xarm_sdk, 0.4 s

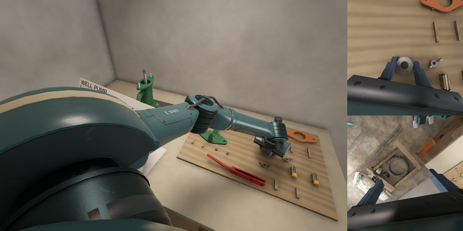R 357 -382 428, 0 0 -100, 0 100 0, 110. L 676 208 34, 49 9 -87, 18 -98 0, 41. Base. Head 54 40. Camera 79 69 615, 45 62 -64, 81 -58 0
right.set_servo_cartesian([357.1, -382.4, 427.7, 180.0, 0.0, -180.0])
right.set_gripper_position(850)
left.set_servo_cartesian([675.8, 207.5, 34.4, 180.0, -29.9, 10.6])
left.set_gripper_position(317)
base.move(0.0, 0.0, 0.0)
head.move(54.4, 40.1)

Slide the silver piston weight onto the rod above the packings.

right.set_servo_cartesian([356.8, -382.3, 427.9, 180.0, 0.0, -180.0])
left.set_servo_cartesian([649.6, 265.1, 83.6, 180.1, -30.0, 11.5])
left.set_gripper_position(270)
head.move(54.3, 40.1)
